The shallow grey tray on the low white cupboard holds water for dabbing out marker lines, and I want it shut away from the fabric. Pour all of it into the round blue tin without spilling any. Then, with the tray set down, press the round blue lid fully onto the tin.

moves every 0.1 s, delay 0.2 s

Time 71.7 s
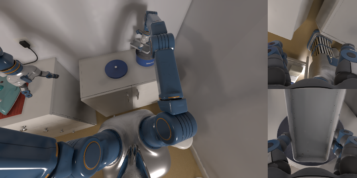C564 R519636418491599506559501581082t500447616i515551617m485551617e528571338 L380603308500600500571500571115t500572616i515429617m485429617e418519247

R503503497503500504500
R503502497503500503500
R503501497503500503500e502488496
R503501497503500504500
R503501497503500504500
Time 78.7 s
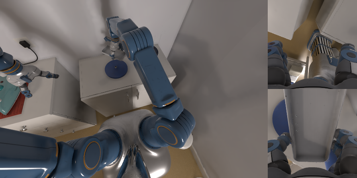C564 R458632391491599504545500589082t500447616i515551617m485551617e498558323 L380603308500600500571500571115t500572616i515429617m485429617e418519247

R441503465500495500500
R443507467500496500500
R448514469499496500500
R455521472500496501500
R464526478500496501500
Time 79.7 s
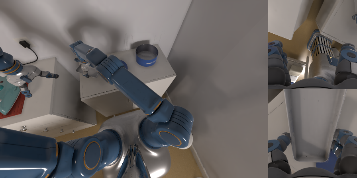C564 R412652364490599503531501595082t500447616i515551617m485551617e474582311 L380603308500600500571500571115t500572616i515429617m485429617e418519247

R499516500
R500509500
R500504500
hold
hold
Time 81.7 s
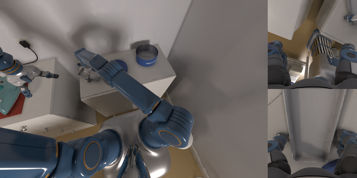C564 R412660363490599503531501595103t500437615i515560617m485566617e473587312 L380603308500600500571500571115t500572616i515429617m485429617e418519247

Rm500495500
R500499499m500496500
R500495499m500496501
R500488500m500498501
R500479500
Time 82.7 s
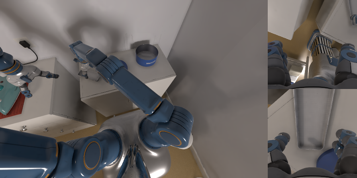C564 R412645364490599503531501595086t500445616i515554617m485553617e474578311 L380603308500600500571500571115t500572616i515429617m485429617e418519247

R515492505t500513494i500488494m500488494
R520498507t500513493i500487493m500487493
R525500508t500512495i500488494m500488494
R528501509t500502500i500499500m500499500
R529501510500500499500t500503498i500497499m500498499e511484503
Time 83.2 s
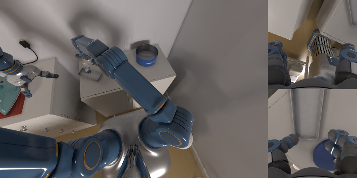C564 R421641367490599503531501595049t500464609i515536611m485535611e479567312 L380603308500600500571500571115t500572616i515429617m485429617e418519247

R530501511500500498500t500503499i500499499
R530502510500500498500t500502498i500497498m500497498
R530503510499500498500t500504500i500496499m500497499
R530502510499500498500i500495500m500495500
R530502511499500497500t500504499i500497499m500497499
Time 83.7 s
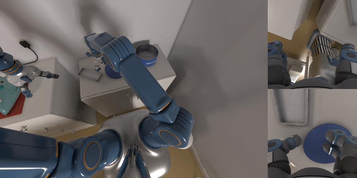C564 R438643373492600502531500595043t500468608i515533609m485533610e486560315 L380603308500600500571500571115t500572616i515429617m485429617e418519247

R529503510499500497500t500509495i500493497m500492497
R528503509499500497500t500501500i500499500m500499500
R525502509499500497500t500498501i500499501m500499501
R523502508m500501501
R517502506500500498500
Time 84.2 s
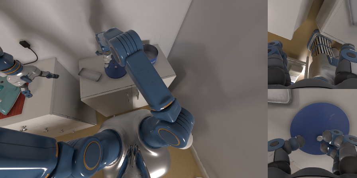C564 R453645378497600500531501595033t500473607i515528609m485528609e492558319 L380603308500600500571500571115t500572616i515429617m485429617e418519247

R512502504500500498500
R506501501
R502500500500500499500
hold
hold
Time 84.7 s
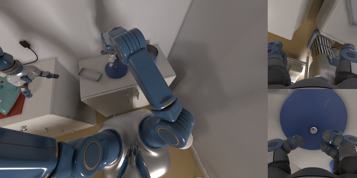C564 R459645380500600500531500595036t500470608i515528610m485528609e494558320 L380603308500600500571500571115t500572616i515429617m485429617e418519247

R500500500
hold
Rt500503500i500497500m500497500
R500505499t500501500i500498500m500499500
R500512499t500505498i500496498m500496499
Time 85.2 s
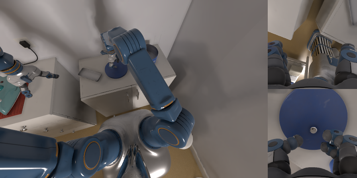C564 R459646380500600500531500595035t500470608i515528610m485528609e494558320 L380603308500600500571500571115t500572616i515429617m485429617e418519247

R500519499t500501500i500499500m500499500
R500523499t500504499i500497499m500497499
R500521499t500499501i500501501m500500501
R501515499t500500501i500500501
R501508499t500499501
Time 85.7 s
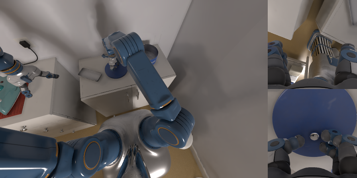C564 R459656380500600500531500595029t500474607i515525609m485525609e493563322 L380603308500600500571500571115t500572616i515429617m485429617e418519247

hold
hold
hold
R500499500
hold
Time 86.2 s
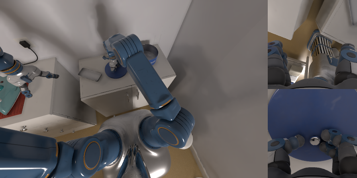C564 R459658380500600500531500595030t500473608i515526610m485526610e493564322 L380603308500600500571500571115t500572616i515429617m485429617e418519247

R500498500
hold
hold
hold
R500501500
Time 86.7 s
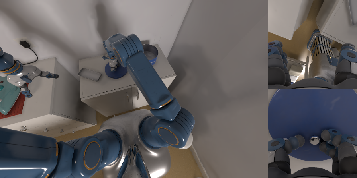C564 R459657380500600500531500595030t500473608i515526610m485526610e493564322 L380603308500600500571500571115t500572616i515429617m485429617e418519247

R500504500
R500506500
R500507499
R500508500
R501507500
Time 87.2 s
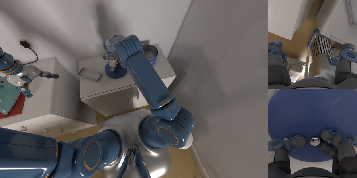C563 R459658380500600500531500595029t500474607i515526610m485526610e492565323 L380603308500600500571500571115t500572616i515429617m485429617e418519248

Rt500498502i500500499m500499499
hold
hold
Rt500502502i500495500m500495500
Rt500502502
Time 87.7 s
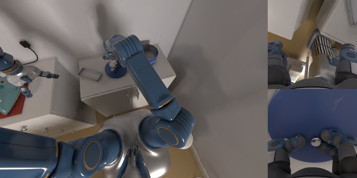C564 R459658380500600500531500595028t500475606i515525609m485525609e492565323 L380603308500600500571500571115t500572616i515429617m485429617e418519248

R501507500t500502502
Rt500503502m500495500
Ri500500499m501500500
Rt500503501i500500499m500500499
Rt500504501m500500499
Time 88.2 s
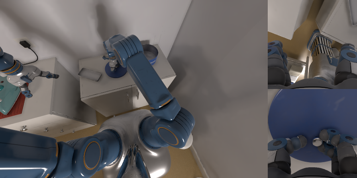C563 R459658380500600500531500595022t500478607i515523610m485522610e492565323 L380603308500600500571500571115t500572616i515429617m485429617e418519248

hold
Rt500503501i500499499
R501507499t500504501m500499499
hold
Rt500504501i500499500
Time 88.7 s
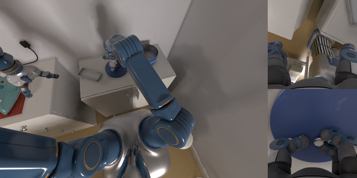C564 R459658380500600500531500595020t500482607i516526610m484525610e492565323 L380603308500600500571500571115t500572616i515429617m485429617e418519248

Rt500503501m500499500
R501507499t500503501
Rt500503502
Rt500503501
R501508499t500504501
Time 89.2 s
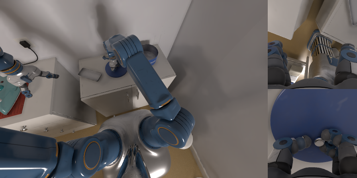C564 R459658380500600500531500595016t500487607i516526610m484526610e492565323 L380603308500600500571500571115t500572616i515429617m485429617e418519248

Rt500501501
Rt500499500i499497499m500497499
R501507498t500500499i499496498m500496498
Rt500501498i499496498
R501507498t500501499
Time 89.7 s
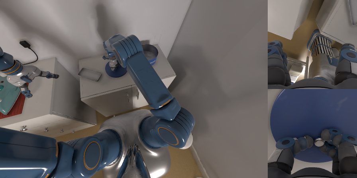C564 R459659381500600501531499595012t500490606i516525609m484525609e492565323 L380603308500600500571500571115t500572616i515429617m485429617e418519248

hold
Rm501498500
hold
hold
R500500500
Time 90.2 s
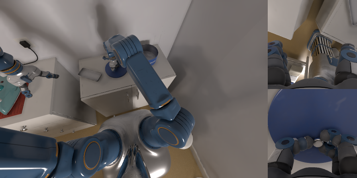C564 R459659380500600501531499595011t500490605i516524608m484524608e492565323 L380603308500600500571500571115t500572616i515429617m485429617e418519248

R501498499
R501491499
R501482499
R503475501t500502499
R507472502
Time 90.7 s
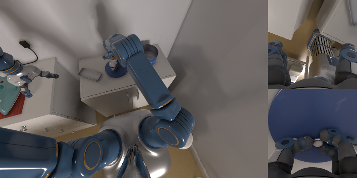C564 R459655380500600500531500595011t500490606i516523608m484523609e493562322 L380603308500600500571500571115t500572616i515429617m485429617e418519247

R513470505
R520470508m501498499
R528471513i500498499
R536474516
R542479519
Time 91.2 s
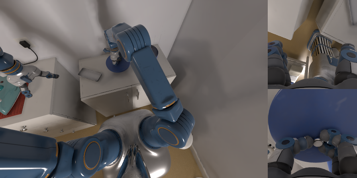C564 R468639384500600500531500595010t500490606i516523608m484523609e500553321 L380603308500600500571500571115t500572616i515429617m485429617e418519247

R546485520i499498500
R548491521
R549496522
R549498522
R549499522m500497499
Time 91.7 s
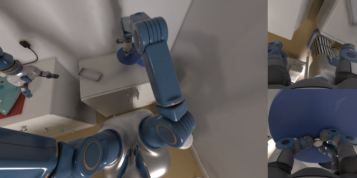C564 R493632395500600500531500595010t500490606i516523609m484523609e514551326 L380603308500600500571500571115t500572616i515429617m485429617e418519247

R547499521t500502499
R544500519i499498499
R537500516m501498499
R530501513i500497499
R522503510
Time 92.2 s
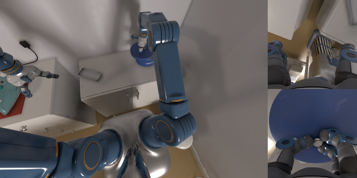C564 R518632406500600500531500595010t500490606i515523609m484523609e526557332 L380603308500600500571500571115t500572616i515429617m485429617e418519247

R515504506t500503498
R508504503
R503503501i499498499
R502502500m501497499
hold
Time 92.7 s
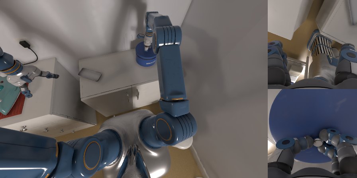C564 R526634410500600500531500595009t500491606i516522609m484523609e530562335 L380603308500600500571500571115t500572616i515429617m485429617e418519247

hold
hold
R499499500
R499500499
R499502499
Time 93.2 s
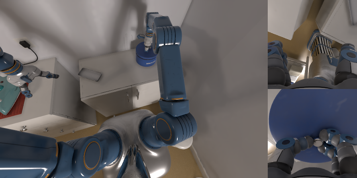C564 R526635410500600500531500595009t500491606i516522609m484523609e530562335 L380603308500600500571500571115t500572616i515429617m485429617e418519247

R499502499
R499503499
R500503500
R500502500
hold
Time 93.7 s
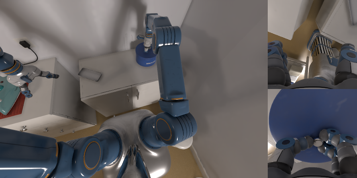C564 R525637410500600500531500595009t500491606i516522609m484523609e530562335 L380603308500600500571500571115t500572616i515429617m485429617e418519247

hold
hold
hold
R500501499
R500504499
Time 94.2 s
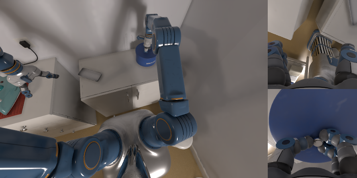C564 R525637410500600500531500595009t500491606i516522609m484523609e530563335 L380603308500600500571500571115t500572616i515429617m485429617e418519247

R500506500
R500506500
R500506500
R500506499
R500506499
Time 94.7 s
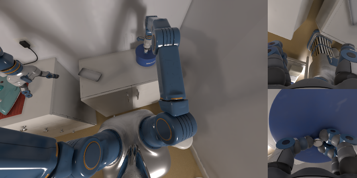C564 R525640410500600500531500595009t500491606i516522609m484522609e530564336 L380603308500600500571500571115t500572616i515429617m485429617e418519247

R500507499
R500510499i498498499m502497499
R500512500
R500515500
R500517500t500502500i500498500m501497500
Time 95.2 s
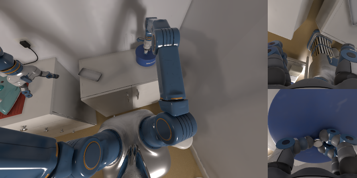C563 R525641411500600501531499595009t500491605i516522608m484522608e530564337 L380603308500600500571500571115t500572616i515429617m485429617e418520248

R500519499
R500521499
R500522500
R500523500
hold
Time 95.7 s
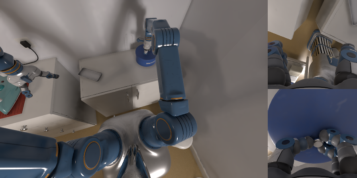C563 R525641411501600503531497595009t500491605i516522608m484522608e530564337 L380603308500600501571499571115t500572616i515429617m485429617e418520249

hold
R500512501498500500500t500501500i500499500m501499500
R500518500497500501500t500500501i500499500m500499500
R500519499t500499500i500501500m500501500
R500517498t500498500i500502500m500502500
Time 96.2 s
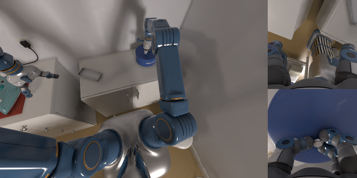C563 R525641411500600503531497595009t500491604i516522608m483522608e530564336 L380603308500600500571500571115t500572616i515429617m485429617e418520248

R500512498t500497501i500503501m500503501
R501505498t500496501i500504501m500504501
R501492495t500483504i500512503m501512503
R502478492t500473503i500520506m501518505
R504464488t500479503i499523506m501518506
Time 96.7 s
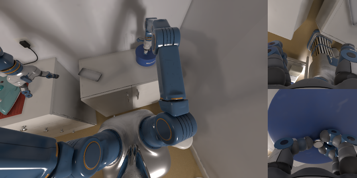C564 R525640409500600501531499595018t500486605i516526608m484526607e530562335 L380603308500600500571500571115t500572616i515429617m485429617e418519247

R505460484t500485502i499512504m501510504
R505463481i500502500m500502501
R505468479i500495498m500497499
R505476480i500493498m500495498
R504484483i500494498m500496498
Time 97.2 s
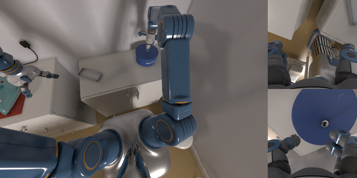C564 R528621401500600501531499595054t500464608i515541612m485540612e533545326 L380603308500600500571500571115t500572616i515429617m485429617e418519247

R504493487i500496498
R502498492
R501500496
hold
hold
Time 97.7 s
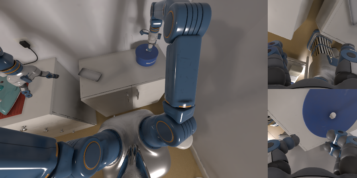C564 R529617395500600501531500595050t500463608i515536610m485536610e534539321 L380603308500600500571500571115t500572616i515429617m485429617e418519247

hold
hold
hold
hold
hold
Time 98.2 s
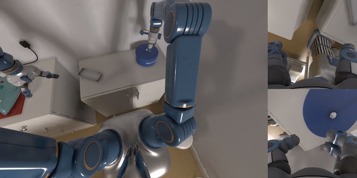C564 R529617395500600500531500595050t500463608i515536610m485536610e534539321 L380603308500600500571500571115t500572616i515429617m485429617e418519247

hold
hold
hold
hold
hold
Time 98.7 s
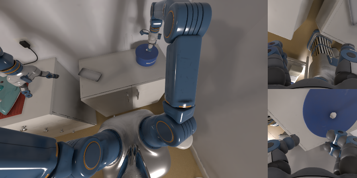C564 R529617395500600500531500595050t500463608i515536610m485536610e534539321 L380603308500600500571500571115t500572616i515429617m485429617e418519247

hold
hold
hold
hold
hold
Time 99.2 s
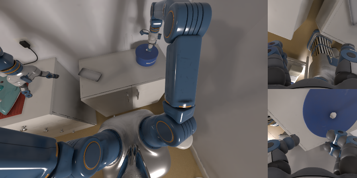C564 R529617395500600500531500595050t500463608i515536610m485536610e534539321 L380603308500600500571500571115t500572616i515429617m485429617e418519247

hold
hold
hold
hold
hold
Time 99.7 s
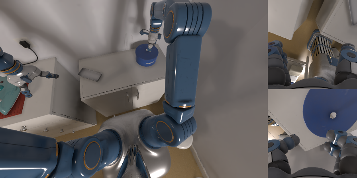C564 R529617395500600500531500595050t500463608i515536610m485536610e534539321 L380603308500600500571500571115t500572616i515429617m485429617e418519247

done
